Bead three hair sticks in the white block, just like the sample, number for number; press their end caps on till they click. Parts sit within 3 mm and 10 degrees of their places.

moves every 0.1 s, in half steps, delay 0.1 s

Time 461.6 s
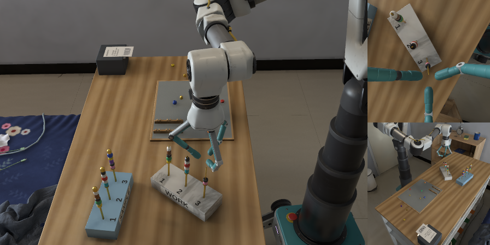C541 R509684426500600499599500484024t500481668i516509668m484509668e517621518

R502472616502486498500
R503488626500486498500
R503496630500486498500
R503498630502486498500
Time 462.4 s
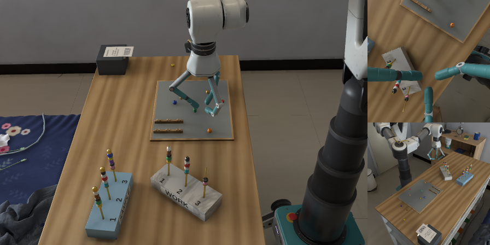C541 R509679468500600499600500500024t500481668i516509668m484509668e525618561

R501498630502488500500
R501500630502488498500
R503500630502486498500
R503504630502486500500
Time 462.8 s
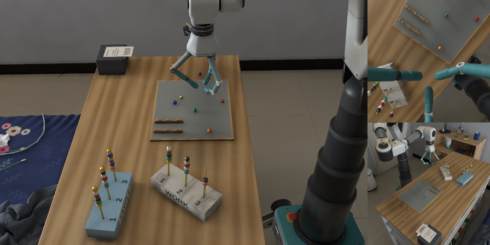C541 R509679491500600500600500508024t500481668i516509668m484509668e537615581

R503510630500486500500
R503518628500486500500
R503528626500486500500
R502538622502486500500
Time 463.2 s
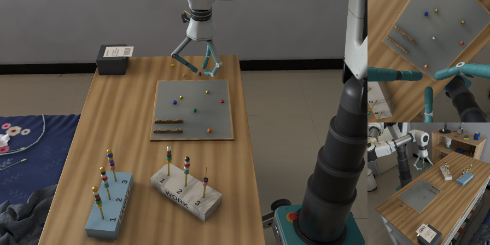C541 R509682514500600500599500517024t500481668i516509668m484509668e553611597

R500548618502486500500
R500558616502486500500
R502566612502486500500
R502568610500488502500
